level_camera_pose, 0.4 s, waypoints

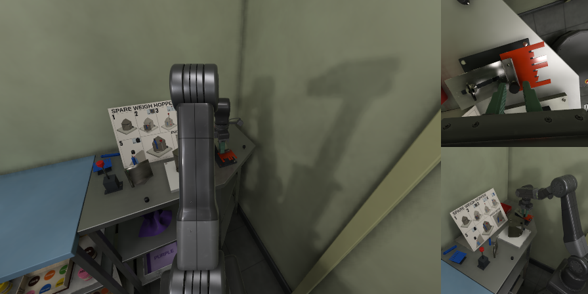R 6 519 698, 0 100 0, 21 0 -98, 27. Base. Camera 601, 0 59 81, 100 0 0
R501630424500600500521500402027 B500500500

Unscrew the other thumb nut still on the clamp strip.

R501630424500600500432500427027
